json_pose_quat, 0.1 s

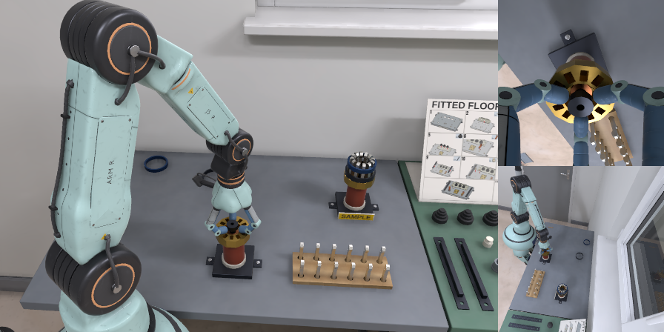R 260 -207 989, 0 0 -100, 59 -81 0, 32, tips 0 -24 133, 20 12 132, -21 12 133. Base. Camera -472 -295 1755, 78 5 -62, 6 -100 -1
{"arm": {"position": [0.260, -0.207, 0.989], "rotation": [0.000, -0.951, -0.308, -0.002], "gripper": 0.032, "thumb": [0.000, -0.024, 0.133], "index": [0.020, 0.012, 0.132], "middle": [-0.021, 0.012, 0.133]}, "base": [0.000, 0.000, 0.000]}

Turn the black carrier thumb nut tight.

{"arm": {"rotation": [0.000, -0.839, -0.544, -0.002], "thumb": [0.000, -0.023, 0.132], "middle": [-0.020, 0.012, 0.132]}}
